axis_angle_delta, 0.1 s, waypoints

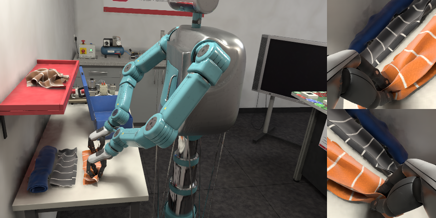R 435 -107 23, 7 0 -100, 100 -2 7, 0, tips 15 36 125, 19 51 126, 5 51 126. L 433 79 18, 5 0 -100, -100 2 -5, 0, tips 15 -34 125, 25 -45 124, 5 -51 125. Base. Camera 405 1156 768, -21 -90 -37, -98 20 6

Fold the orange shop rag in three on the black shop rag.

right position: 0.6 -0.1 2.8; thumb: 0.2 2.2 -0.8; index: 0.1 -1.4 -0.6; middle: 0.0 -0.7 -0.4
left position: 0.8 0.4 2.9; rotation: -0.14 0.99 0.08 0.7; thumb: 0.2 -2.4 -0.9; index: -0.5 1.0 -0.5; middle: 0.0 0.5 -0.2
base: 0.0 0.0 0.0
